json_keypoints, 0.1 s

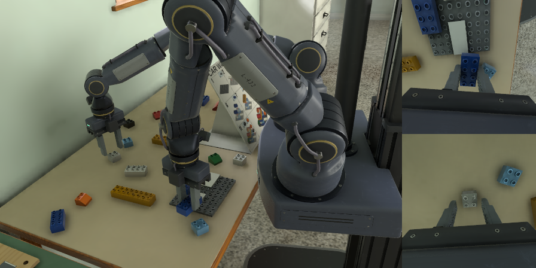R 650 -71 45, 0 0 -100, -58 -82 0, 48. L 340 174 55, 1 1 -100, -89 45 0, 30. Base. Camera 141 847 639, 20 -85 -49, -98 -18 -7
{"right": {"points": [650.0, -70.7, 165.0, 669.6, -43.2, 45.0, 630.6, -98.4, 45.0]}, "left": {"points": [338.9, 173.2, 175.3, 317.3, 185.3, 55.2, 362.2, 162.4, 55.4]}, "base": [0.0, 0.0, 0.000]}

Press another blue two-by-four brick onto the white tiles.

{"right": {"points": [650.0, -70.9, 164.9, 669.7, -43.4, 44.9, 630.6, -98.6, 44.9]}, "left": {"points": [305.8, 121.3, 175.8, 296.0, 125.1, 55.9, 314.9, 118.0, 55.8]}, "base": [0.1, 0.1, 0.000]}
